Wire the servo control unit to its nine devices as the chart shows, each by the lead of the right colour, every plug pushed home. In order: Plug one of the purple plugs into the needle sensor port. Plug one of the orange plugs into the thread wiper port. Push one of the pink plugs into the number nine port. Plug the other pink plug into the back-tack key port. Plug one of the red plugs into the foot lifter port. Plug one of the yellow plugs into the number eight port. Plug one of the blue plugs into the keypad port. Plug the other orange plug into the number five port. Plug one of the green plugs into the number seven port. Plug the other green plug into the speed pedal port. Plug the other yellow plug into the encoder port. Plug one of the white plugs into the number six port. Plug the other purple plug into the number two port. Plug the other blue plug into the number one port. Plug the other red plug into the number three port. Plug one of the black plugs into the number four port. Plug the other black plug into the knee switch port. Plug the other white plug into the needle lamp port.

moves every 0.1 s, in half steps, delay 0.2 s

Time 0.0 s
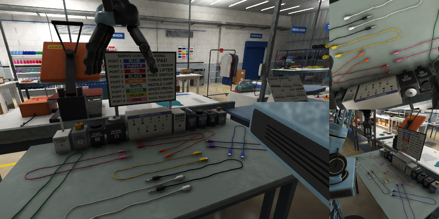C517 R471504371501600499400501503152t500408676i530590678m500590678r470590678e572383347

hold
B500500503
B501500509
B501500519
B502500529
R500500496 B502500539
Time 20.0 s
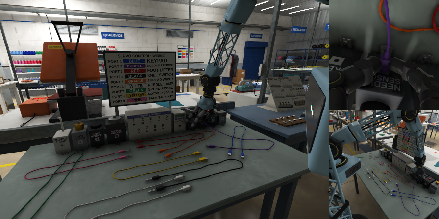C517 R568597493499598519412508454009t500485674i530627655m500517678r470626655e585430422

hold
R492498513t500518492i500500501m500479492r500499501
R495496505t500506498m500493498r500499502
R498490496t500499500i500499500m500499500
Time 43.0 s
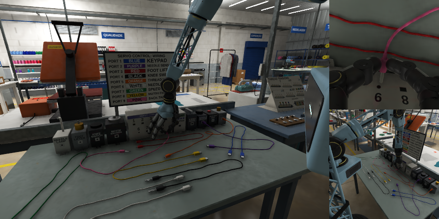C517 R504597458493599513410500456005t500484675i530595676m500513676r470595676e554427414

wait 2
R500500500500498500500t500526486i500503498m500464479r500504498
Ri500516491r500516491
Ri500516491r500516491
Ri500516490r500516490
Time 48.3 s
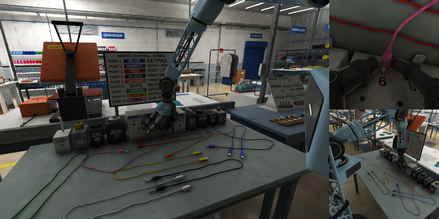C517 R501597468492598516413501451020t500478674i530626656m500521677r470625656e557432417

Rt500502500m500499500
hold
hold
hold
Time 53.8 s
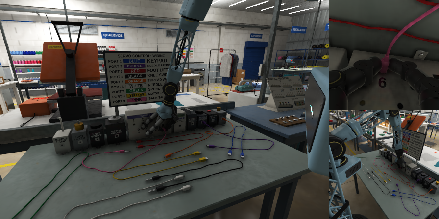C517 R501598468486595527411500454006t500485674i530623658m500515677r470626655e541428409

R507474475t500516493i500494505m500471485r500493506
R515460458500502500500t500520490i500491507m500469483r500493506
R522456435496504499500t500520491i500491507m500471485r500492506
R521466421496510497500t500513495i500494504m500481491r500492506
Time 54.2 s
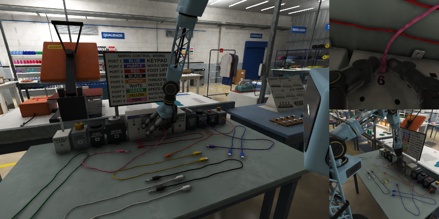C517 R501595466486595528411500455000t500486674i530619662m500507675r470621660e538425405

R477478414494514497500t500511496i500497502m500483492r500492506
R429486418491516495500t500496503i500516487m500507504r500510492
R395492436489518495500t500499501i500517487m500500501r500510492
R380498456487518496500t500497502i500512491m500507503r500511491
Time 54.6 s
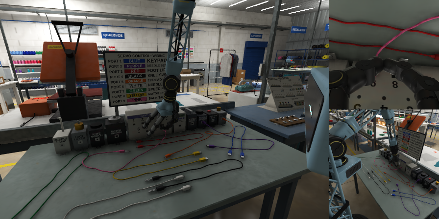C517 R500588450489596526408499462000t500488674i530606671m500506675r470612667e531415395

R371500465487520496500i500505496
R371498467488520497500t500499501i500504496
R369498466488520497500
R373498467488518499500i500504496
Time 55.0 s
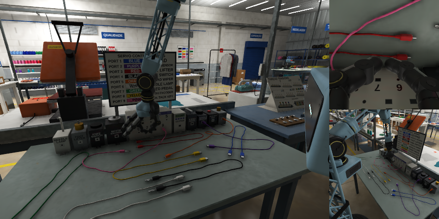C517 R476588440495598519403500475003t500485676i530621660m500512678r470624657e525418392

R379504468490516499500
R390508473492512501500
R410520477496508500500
R436530484498506500500
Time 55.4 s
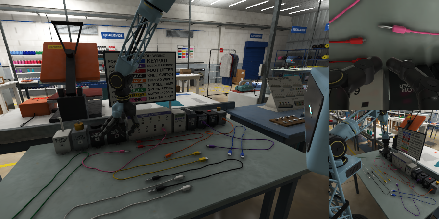C517 R447589433499599511401500488005t500485676i530621660m500513678r470624657e514431391

R465536492
R486534498i500505496
R500522500
R502508500500500502500i500503497
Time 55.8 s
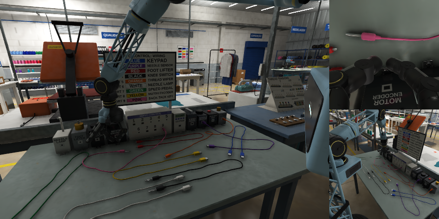C517 R438594430500600510400501491005t500485676i530621660m500513678r470624657e509439389

hold
hold
R504512498
R507524493
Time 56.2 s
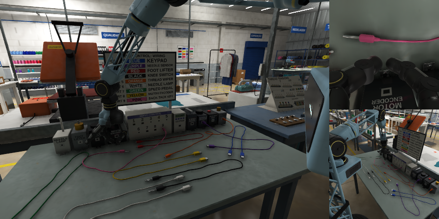C517 R438596430499600510400500491005t500485676i530625657m500513678r470624657e508441390

R507536493498498500500
R505538495
R504534498
R502524498
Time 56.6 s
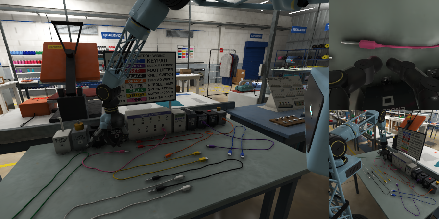C517 R439603429499600509400500490005t500485676i530625657m500513678r470624657e507445391

hold
R500504500
hold
hold
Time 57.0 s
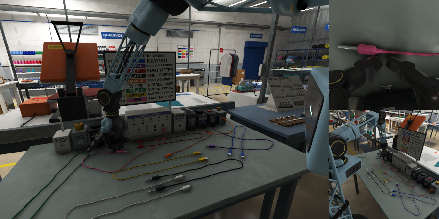C517 R440606429499600509400500490005t500485676i530625657m500513678r470624657e506447391

R500500498
R502500486
R505500473
R505502461
R507502455
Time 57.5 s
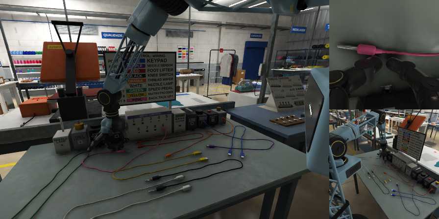C517 R440606427499600509400500490004t500485676i530625657m500513678r470624657e506446389

R508502453
R508504453t500499500
R507504459
R506504469498500500500
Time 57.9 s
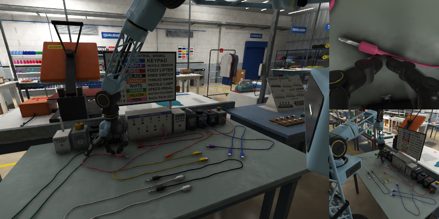C517 R441606418499600509400500490004t500486676i530625657m500513678r470624657e503442385

R504504483t500498501
hold
Rt500497501
Rt500497502
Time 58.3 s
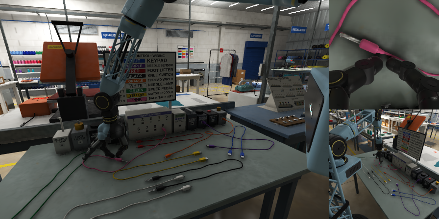C517 R442606413499600509400499490003t500486675i530625657m500513678r470624657e502440383

R500500500t500495502m500502500
R502488498t500490502m500506500
R502476498500502500500t500486501m500509500
R502474500500516500500t500490500m500508500
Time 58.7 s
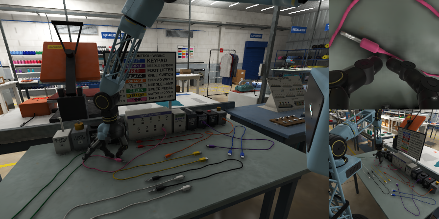C517 R442606413499600508400500490006t500484676i530625657m500514678r470624657e502440383

R502480498502532500500t500496499
R502490498502546500500t500500499
R500492496502554500500
R502492498502560498500t500501500
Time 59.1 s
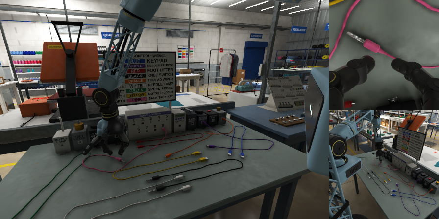C517 R442601412500600509400499506025t500474676i530625657m500522678r470624657e502436380

R500492498502562498500
R500494498502562500500
R500494498502562500500
R502494498502562498500
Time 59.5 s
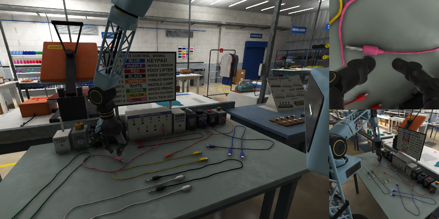C517 R443600412505599509412500548024t500475676i530625657m500523678r470624657e497435373

R504494498502562498500
R502496498502562498500
R502496500500562498500
R502496498500562498500
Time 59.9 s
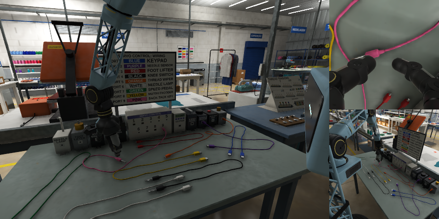C517 R443599412510599507447499585024t500475676i530625657m500523678r470624657e492436366

R504494500500560498500
R503494496500560496500
R504494498500558496500
R502494498500550498500
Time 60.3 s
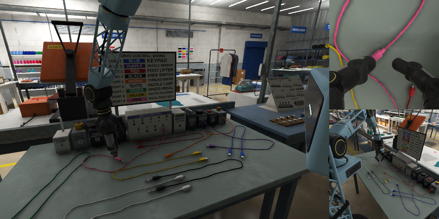C517 R444598411514599502484500599024t500475676i530625657m500523678r470624657e490437364

R506494497500540498500e502500504
R513496488500524498500
R516498482500510500500
R510498485
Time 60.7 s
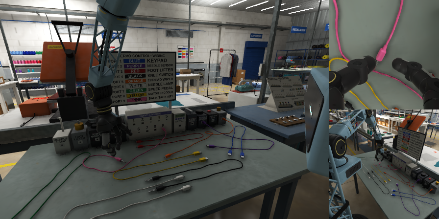C517 R445597410516599497519500598024t500475676i530625657m500523678r470624657e489438363

hold
hold
R500502500
hold
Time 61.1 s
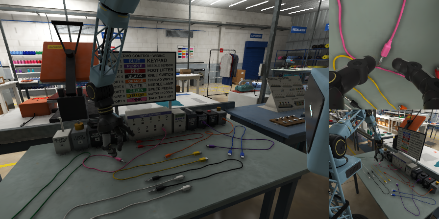C517 R447596408515599497520500598024t500475676i530625657m500523678r470624657e489436362

hold
R500506504500506500500
R499512506500514500500
R497516508500520500500
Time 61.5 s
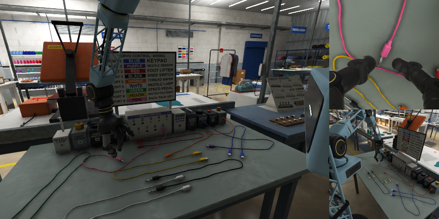C517 R447597408515599497521500598024t500475676i530625657m500523678r470624657e489437362

R497518508500524500500
R499526506500522500500
R500532504500514500500
R500528502500506502500
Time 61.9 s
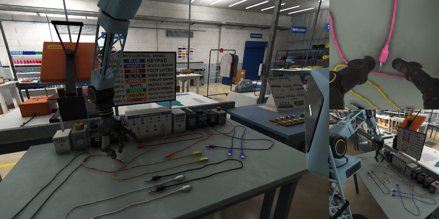C517 R446601409515599494536500593024t500475676i530625657m500523678r470624657e488442363

R500520502500502502500
R500510500
R500504500
hold
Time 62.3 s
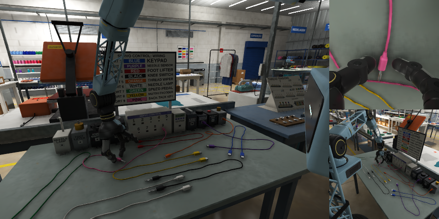C517 R446606410514599494539500592024t500475676i530625657m500523678r470624657e487446364

hold
R500502500
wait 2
Rt500504500m500497500
Rt500505500m500495500
Rt500505500
Rt500505500m500495500
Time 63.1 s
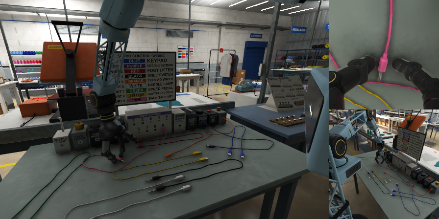C517 R446606409514599494539500592022t500476676i530625657m500521678r470624657e488446364

Rt500505500m500495500
Rt500505500m500495500
Rt500506500m500495500
Rt500505498i500499501m500492497r500499501
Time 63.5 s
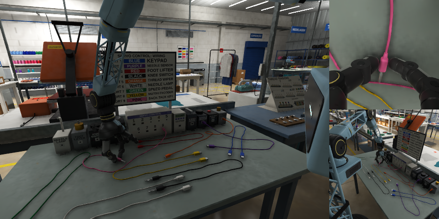C517 R446606409514599494539500592012t500481676i530625657m500516678r470624657e488445364

Rt500515493i500494505m500477489r500496504
R502502502t500524487i500493506m500463478r500493506
Rt500527486i500492506m500461476r500492506
Rt500527486i500492506m500460476r500492506
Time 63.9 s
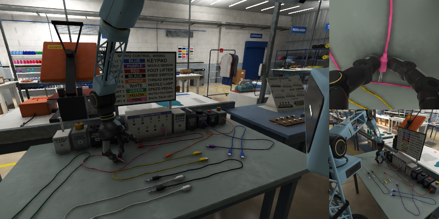C517 R446606409514599494539500592008t500483676i530623658m500514678r470623658e488445364

Ri500492506r500492506
Ri500492505r500492505
Ri500492505r500492505
Ri500492505r500492505
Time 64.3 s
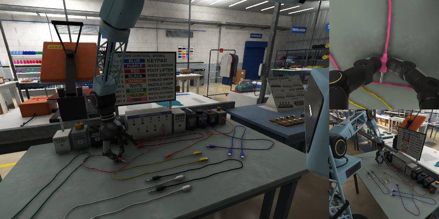C517 R446606410514599494539500592006t500484675i530612666m500513677r470613666e487446364

Ri500492505r500492505
R500492500i500492505r500492505
R502476500i500492504r500492504
R512456503500498500500
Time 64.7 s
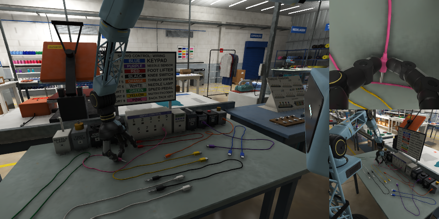C517 R446606410514599494539500592006t500484675i530603672m500513677r470603672e488445364

R531442508500492500500
R557440517500482500500i500497501r500497501
R584450528500472498500
R603466534500466498500
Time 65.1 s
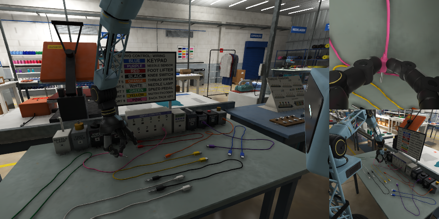C517 R449598410514599495537500593006t500484675i530596676m500513677r470596675e490438364

R612482539500462498500
R614490540500458500500
R614494540500454500500
R612496541500452498500
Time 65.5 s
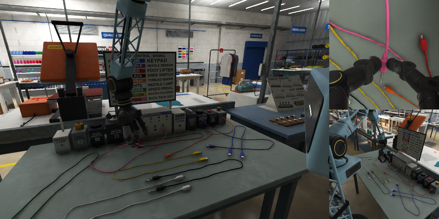C517 R468590417515599498514500599006t500484675i530594676m500513677r470594676e499425369

R614498540500452498500
R614498540500450498500
R614498540500448498500
R612496541500446498500
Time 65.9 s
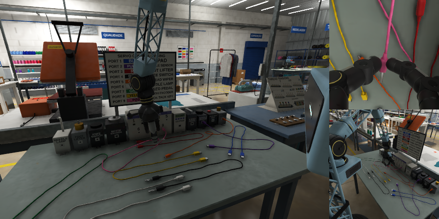C517 R495590427515599504475500597006t500484675i530594676m500513677r470594676e514416381

R614496540500446498500
R616498542500444500500
R614498542500444500500
R614498540500444500500
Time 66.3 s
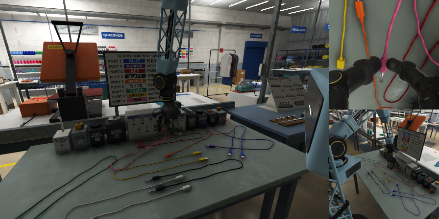C517 R518589435513599509440501580006t500484675i530594676m500513677r470594676e530412391

R614496538500444500500
R614496540500446500500
R610496541500450500500
R605498537500452500500
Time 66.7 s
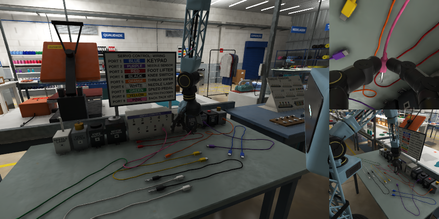C517 R542588444507599513412500548006t500484675i530594676m500513677r470594676e549409401

R601498536500454500500
R599498536500456500500e614500528
R599498538500458500500e614502522
R597498536500460500500e617504518
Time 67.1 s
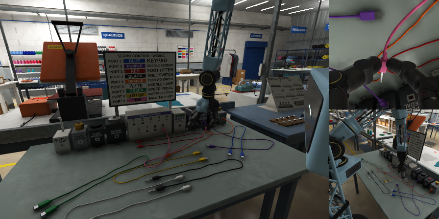C517 R563588451503599514401500515006t500484675i530594676m500513677r470594676e573409409

R592500541500462500500e623512515
R587504552500464500500e623520513
R575510565500464500500e619534516
R553520586500464500500e611554521
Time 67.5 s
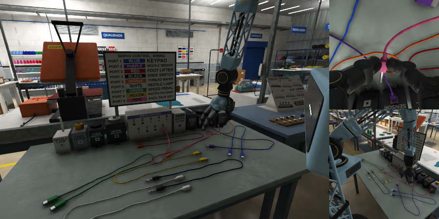C517 R582588460498599514401500486006t500484675i530594676m500513677r470594676e598411412

R530530599502464500500
R510532599502470500500
R496528585502480500500
R490518564
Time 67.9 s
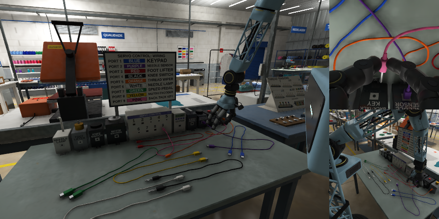C517 R592593478495599513408500461006t500484675i530594676m500513677r470594676e617425417

R489512542
R494504521
hold
hold
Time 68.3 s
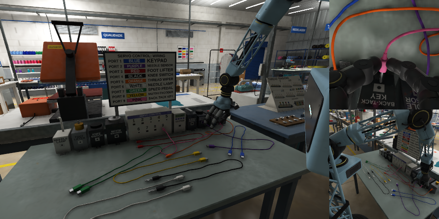C517 R591597490494599513410500456006t500484675i530594676m500513677r470594676e619433420

R498500500500498500500
R498500500
hold
hold
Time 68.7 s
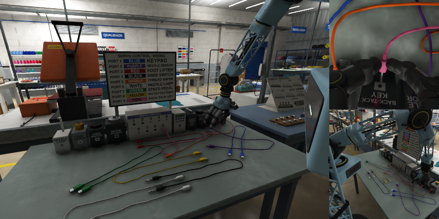C517 R591597490494599513410501455006t500484675i530594676m500513677r470594676e619433420

hold
hold
hold
R498498498i500511495m500461477r500511495
Ri500516491r500516491
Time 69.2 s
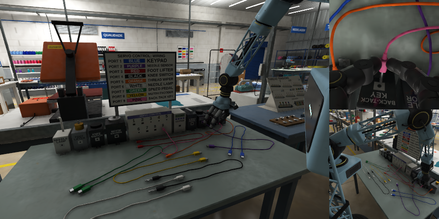C517 R590597490494599513411501455006t500484675i530594676m500513677r470594676e619433420

Ri500516491r500516491
Ri500516490r500516490
Ri500515489r500515489
R500500500i500514489r500513489
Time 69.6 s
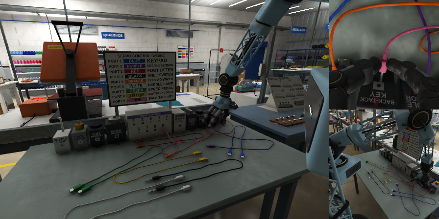C517 R590596490494599513411501455006t500484675i530610668m500513677r470610668e619432420

Ri500506495r500506494
Ri500506495r500506495
hold
hold
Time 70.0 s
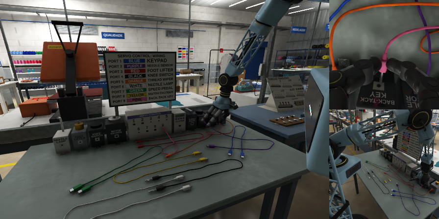C517 R590597490494599513411501455006t500484675i530624657m500513677r470620661e619433420

hold
hold
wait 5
R499500504500502502500
R497500510500504502500
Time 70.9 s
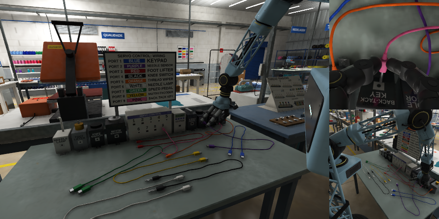C517 R590597490494599513411501455006t500484675i530624657m500513677r470624657e619433420

R498500514500504502500
R496500515
R498500514
R496500513
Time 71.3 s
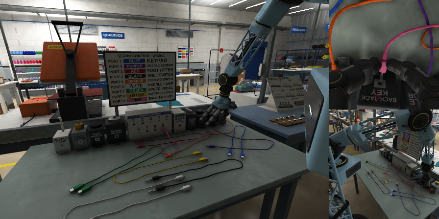C517 R589597492493599513410499457006t500484675i530624657m500513677r470624657e620434420

R497500508
hold
hold
hold
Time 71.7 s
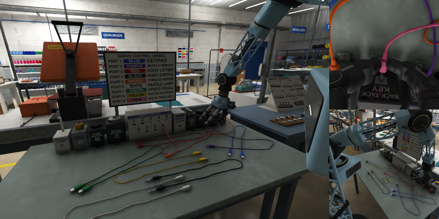C517 R589597495493599513410499457006t500484675i530624657m500513677r470624657e620435421

hold
R499500506502496500500
R496500513504488501500
R494500515504488501500
R492498519504492501500
R489500524
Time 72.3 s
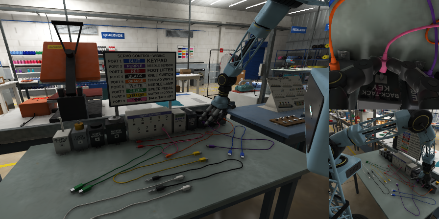C517 R589597495493599514411500454006t500484675i530624657m500513677r470624657e621436421

R489502526
R489500528502498500500
R488500532
R490502529502498502500
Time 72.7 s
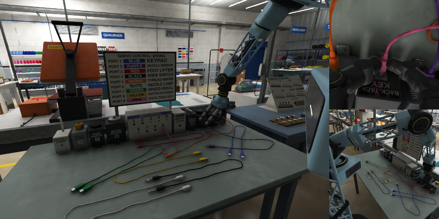C517 R588597497492599515413500451005t500485675i530624657m500513677r470624657e621438421

hold
R495500511
hold
Rt500522489i500502498m500466481r500502498
